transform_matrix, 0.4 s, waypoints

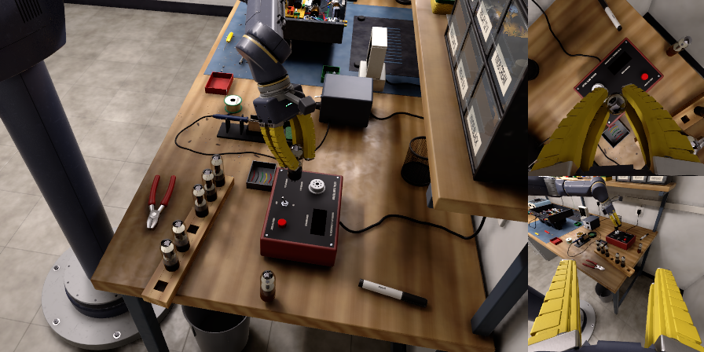R 379 -376 1156, 54 77 -36, 79 -60 -11, 110. L 732 112 976, 43 -15 -89, -30 -95 1, 21. Camera 1008 -489 1609, -36 60 -72, 86 51 0
right matrix: 0.300 0.790 0.535 0.379 0.222 -0.603 0.766 -0.376 0.928 -0.111 -0.356 1.156; gripper: 0.110
left matrix: 0.847 -0.305 0.435 0.732 -0.268 -0.952 -0.146 0.112 0.459 0.007 -0.889 0.976; gripper: 0.021

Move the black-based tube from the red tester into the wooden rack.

right matrix: 0.300 0.790 0.535 0.379 0.222 -0.604 0.766 -0.376 0.928 -0.111 -0.356 1.156
left matrix: 0.627 -0.717 0.305 0.633 -0.621 -0.697 -0.359 0.007 0.470 0.036 -0.882 0.981; gripper: 0.000
